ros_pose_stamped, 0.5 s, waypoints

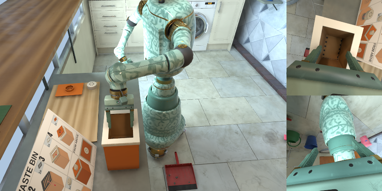R 188 -256 689, -33 56 -77, -87 -50 1, 110. L 515 613 1052, 10 33 -94, 96 -29 0, 79. Base. Camera 637 1173 1672, -28 -72 -64, -93 36 1
right_pose: {position: {x: 0.1882, y: -0.2557, z: 0.6891}, orientation: {x: -0.813, y: 0.471, z: 0.298, w: 0.169}}
right_gripper: {position: 0.1100}
left_pose: {position: {x: 0.5147, y: 0.6128, z: 1.0517}, orientation: {x: -0.790, y: -0.587, z: -0.141, w: 0.105}}
left_gripper: {position: 0.0786}
base: {forward: 0.0000, left: 0.0000, turn_left: 0.000}

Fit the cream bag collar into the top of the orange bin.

right_pose: {position: {x: 0.1886, y: -0.2556, z: 0.6892}, orientation: {x: -0.813, y: 0.471, z: 0.298, w: 0.168}}
left_pose: {position: {x: 0.5144, y: 0.6141, z: 1.0364}, orientation: {x: -0.791, y: -0.587, z: -0.137, w: 0.103}}
left_gripper: {position: 0.1100}
